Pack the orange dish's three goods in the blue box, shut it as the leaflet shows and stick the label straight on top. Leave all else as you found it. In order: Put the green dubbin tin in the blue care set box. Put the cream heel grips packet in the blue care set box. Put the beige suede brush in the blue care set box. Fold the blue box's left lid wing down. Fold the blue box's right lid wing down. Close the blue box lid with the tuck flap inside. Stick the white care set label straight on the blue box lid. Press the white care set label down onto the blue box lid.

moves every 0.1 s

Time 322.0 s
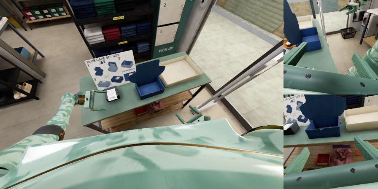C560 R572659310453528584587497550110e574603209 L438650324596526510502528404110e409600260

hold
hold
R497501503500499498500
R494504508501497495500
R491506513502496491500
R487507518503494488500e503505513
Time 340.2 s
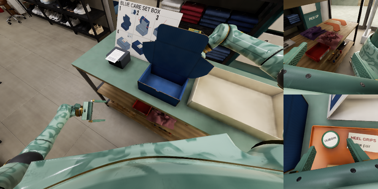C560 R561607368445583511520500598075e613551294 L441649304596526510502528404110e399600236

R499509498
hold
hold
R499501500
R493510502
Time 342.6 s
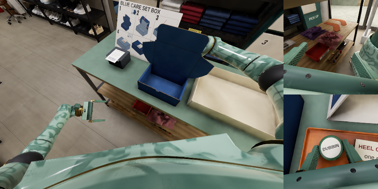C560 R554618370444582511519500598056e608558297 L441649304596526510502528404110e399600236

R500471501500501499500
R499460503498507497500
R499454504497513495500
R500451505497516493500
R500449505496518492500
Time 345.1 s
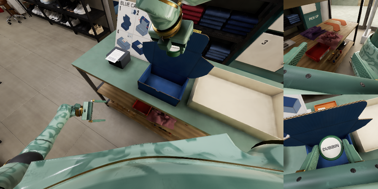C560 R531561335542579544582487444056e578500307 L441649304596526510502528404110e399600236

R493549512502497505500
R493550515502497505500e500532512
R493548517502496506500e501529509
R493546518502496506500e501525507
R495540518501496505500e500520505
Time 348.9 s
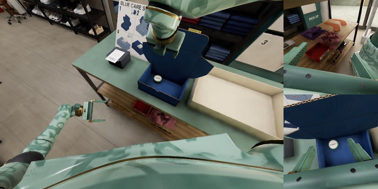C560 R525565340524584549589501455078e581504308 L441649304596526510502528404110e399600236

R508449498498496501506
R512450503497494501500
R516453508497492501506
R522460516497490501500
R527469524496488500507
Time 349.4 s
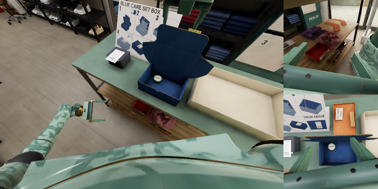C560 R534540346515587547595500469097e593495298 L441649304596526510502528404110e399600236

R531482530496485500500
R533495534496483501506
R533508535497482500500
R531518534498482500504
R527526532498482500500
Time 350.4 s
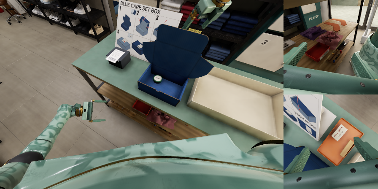C560 R563564378485592537593501537107e610517297 L441649304596526510502528404110e399600236

R513547517501481500500
R512548516501481500500e498522506
R510549513501481500500
R508549511501481501500
R507551510502480501500
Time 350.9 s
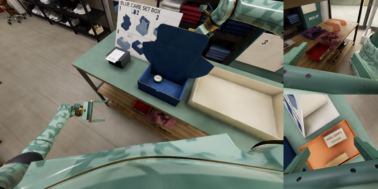C560 R569590386471591529573501568107e608529301 L441649304596526510502528404110e399600236

R505551508502481501500
R503544506502483501500
R502535504502486501500
R500520502501492501500
hold
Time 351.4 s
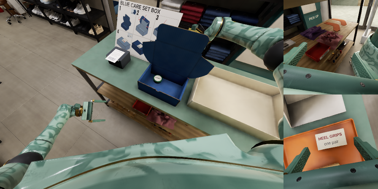C560 R571608389463590523554500584107e600542306 L441649304596526510502528404110e399600236

hold
hold
R495511502
R490523505
R488526506
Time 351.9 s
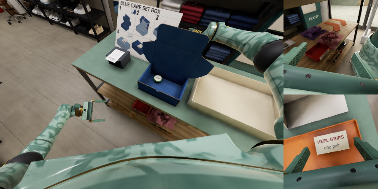C560 R568615390463590523554501584107e597546307 L441649304596526510502528404110e399600236

R490522506
R495513503
hold
hold
R500499500500500499491
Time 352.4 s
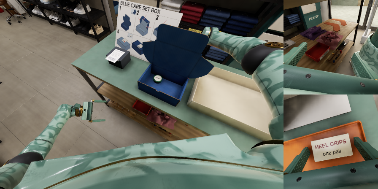C560 R566620392463590524554500584107e592550309 L441649304596526510502528404110e399600236

hold
hold
hold
R500499500500500500483
hold
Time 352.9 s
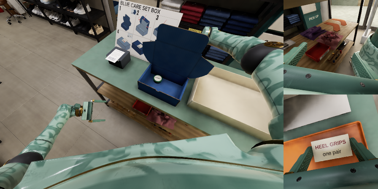C560 R566619392464590523554500584089e591549309 L441649304596526510502528404110e399600236

hold
hold
hold
R500500499500500500490
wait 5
R501500499
hold
hold
hold
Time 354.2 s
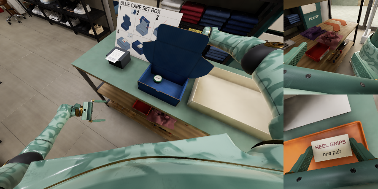C560 R566619392464590524554500584088e592550309 L441649304596526510502528404110e399600236

R500486499
R500471498500501500500
R500459494499505500500
R500453490498509500500
R499451487497511500500
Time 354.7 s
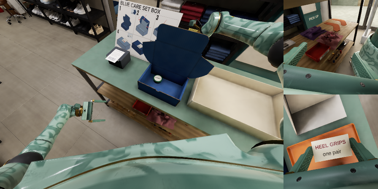C560 R566601389466591526562501578088e600539306 L441649304596526510502528404110e399600236

R498451485496513501500
R497451484496514500500
R495450484496514500500
R494450483496515500500e507470491
R493451482496515500500
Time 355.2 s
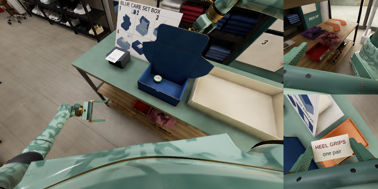C560 R564574380474592528581506558088e609524299 L441649304596526510502528404110e399600236

R492452480496516499500
R492453479496517499500
R490454477496519499500
R489455474496520500500
R488458471497521499500
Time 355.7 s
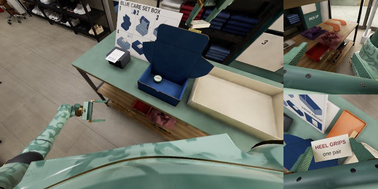C560 R559549367485594530596507525088e610510294 L441649304596526510502528404110e399600236

R487462467497522499500
R486467462497524499500
R485475459497526498500
R483487455498528497500
R482500454499529497500e492483496
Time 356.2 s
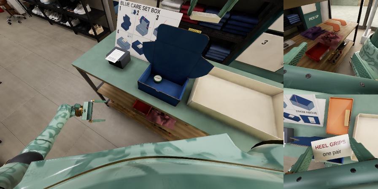C560 R551537345503595530597504476088e608499289 L441649304596526510502528404110e399600236

R483514457499528497500e491489501
R485526462500526497500e489496507
R486537469501523497500
R488543476501521497500
R491547483501518497500
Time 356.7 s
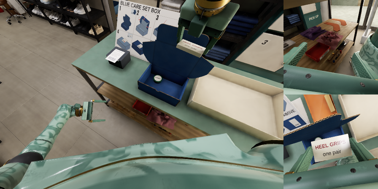C560 R543555328522594527577500436088e602498294 L441649304596526510502528404110e399600236

R493549488502516497500
R495550494502515498500
R497550498502513498500
R499551502502511498500
R500549505503510498500
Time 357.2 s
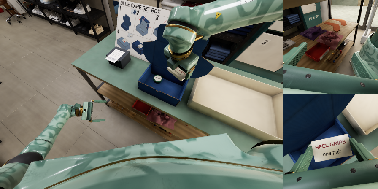C560 R542584327534591523558499418088e593511306 L441649304596526510502528404110e399600236

R501543506502509498500
R501533506502507498500
R501519503
hold
hold
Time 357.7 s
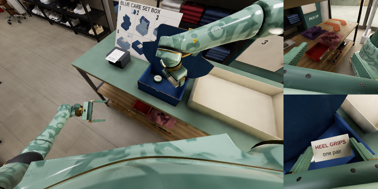C560 R542596329538590523551500414088e588520311 L441649304596526510502528404110e399600236

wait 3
R500499500
hold
hold
R500510500
R500522501
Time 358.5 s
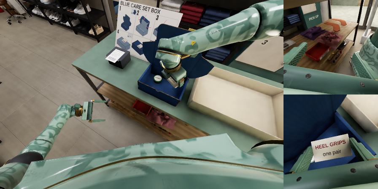C560 R542599329538590522551500414088e588521311 L441649304596526510502528404110e399600236

R500530501
R500534500
R500534500
R500531500e494518503
R500524499
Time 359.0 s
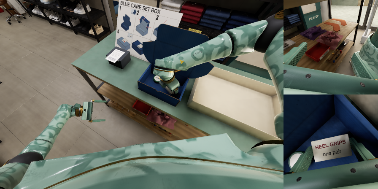C560 R542617329538590522551500414088e585532313 L441649304596526510502528404110e399600236

R500515499
R500507499
R500502500500500500512
hold
hold
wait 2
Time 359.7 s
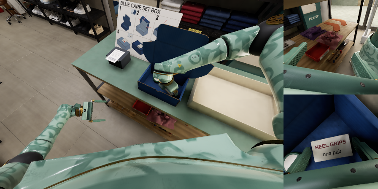C560 R542620329538590522551500414100e584535314 L441649304596526510502528404110e399600236

hold
R500483500
R500466499
R500456498
R500452498500499501495
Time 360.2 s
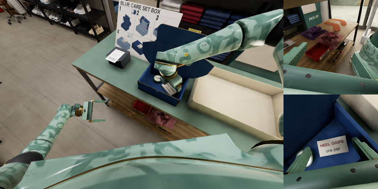C560 R542605329537590523551500414099e586527313 L441649304596526510502528404110e399600236

R499449495499498501500
R498449492498497502496
R498448491498496502500
R499448491497496502495
R500448494497495503500
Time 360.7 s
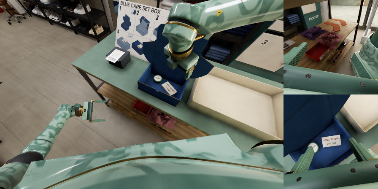C560 R541577325532592522557500418085e593511306 L441649304596526510502528404110e399600236

R501448496498495503493
R502447499498494503500
R504447502498494503492
R507450508498493503500
R511453514498492503489e509480480
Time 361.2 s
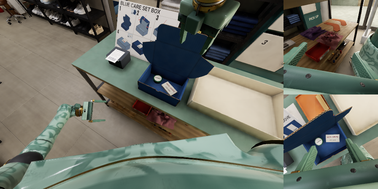C560 R543548327523595522567501426060e600498296 L441649304596526510502528404110e399600236

R516460522498492503500
R521468530499491503490
R527484536500491502500
R530499539501492501500
R530515538501493500500
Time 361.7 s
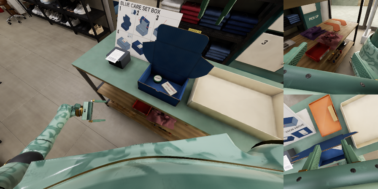C560 R557539345514596523578503438049e606496290 L441649304596526510502528404110e399600236

R529526535501493499500
R527533531502494498500
R524538526502495498497
R521543521502496499500
R518546518502497499500
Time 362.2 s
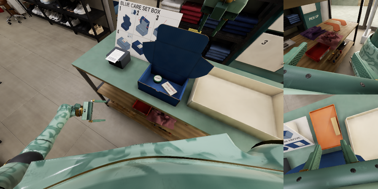C560 R570559360514596526584503446046e611507292 L441649304596526510502528404110e399600236

R516549515502497498500
R514550512501497498500
R511551509501497499500
R509552507502498499500e502522505
R508553505502498498500e501520504
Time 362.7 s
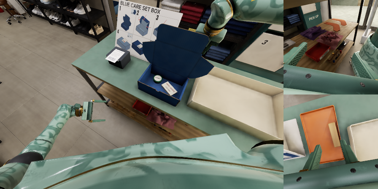C560 R577586366515595529587501451046e613520295 L441649304596526510502528404110e399600236

R506551502501498498500
R505545501501498499500
R503538500
R501522499
R500507499501500500500
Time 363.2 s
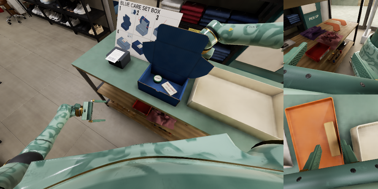C560 R579605367516594530588500453046e612529297 L441649304596526510502528404110e399600236

hold
hold
hold
hold
R503508501500499500500
R505517502500498500500
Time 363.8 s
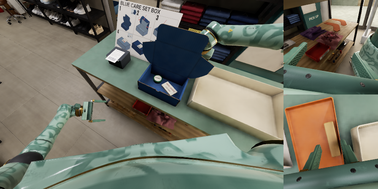C560 R579607367516594530588500453046e613530297 L441649304596526510502528404110e399600236

R505519504
R504518505
R503517505
R503515505
R502509503
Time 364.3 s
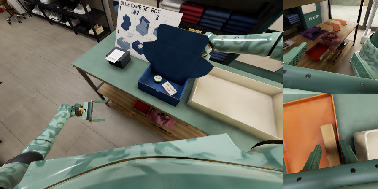C560 R582617370516594530589500454046e611536299 L441649304596526510502528404110e399600236

hold
hold
R500499499500499500492
hold
R500499499500500500500
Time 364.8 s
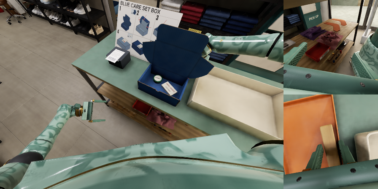C560 R582618370515594531589500455038e610536299 L441649304596526510502528404110e399600236

hold
hold
R501499500500500500483
hold
R500500500
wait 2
R500500499500500500490
hold
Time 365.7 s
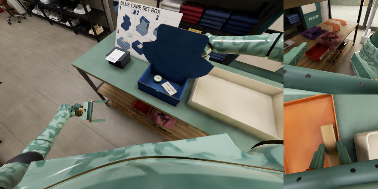C560 R582618370516594531589500455029e611536299 L441649304596526510502528404110e399600236

hold
R500485500
R499469499500498500500
R498456498499490501500e509478491
R496450496499483502500e513475485
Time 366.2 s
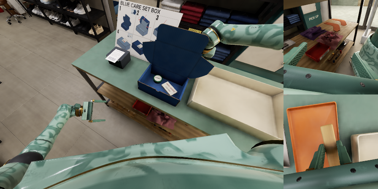C560 R581603370511594532593501464029e613530296 L441649304596526510502528404110e399600236

R496447492499481503500
R496446488499481502500
R495447485499481502500
R494447483500481501500
R493448481500482501500
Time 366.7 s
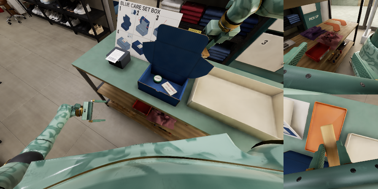C560 R578574362497594533600504499029e621521286 L441649304596526510502528404110e399600236

R492449479500483501500
R489450477500483501500
R487452476500483501500
R484453474501483500500
R480456473501482500500e500484491
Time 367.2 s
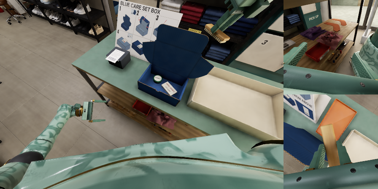C560 R571548349485594531595505531029e624514278 L441649304596526510502528404110e399600236

R475460471501481500500e498483493
R469465469501480500500
R463479468501480500500
R458493469501479500500
R456509474501480500500
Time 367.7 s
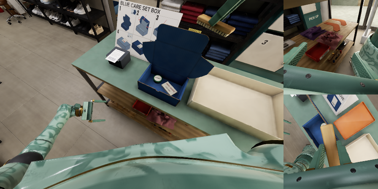C560 R552536333475593526576502565029e622507277 L441649304596526510502528404110e399600236

R457524481501483500500
R462536487501487499500
R466542491501489500500e490505517
R470546495500490500500
R473548498500492500500
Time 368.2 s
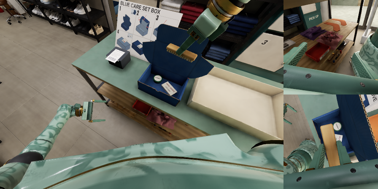C560 R533558327471594521560500580029e616509287 L441649304596526510502528404110e399600236

R475550500500493500500
R477550502500494500500
R479550503500495500500
R480550504500495499500e481517522
R483544504501496500500e482514518
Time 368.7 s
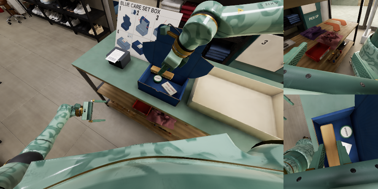C560 R521586329471594517551500586029e607518300 L441649304596526510502528404110e399600236

R486536503501497500500e486514514
R492521502
hold
R500501499
hold
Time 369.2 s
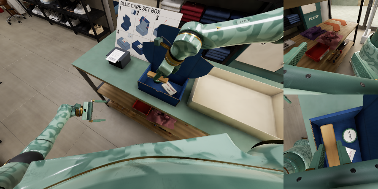C560 R518593330470594517549499587029e603522304 L441649304596526510502528404110e399600236

R500502500
R500511500
R499521500
R499530500
R500534500500501500500
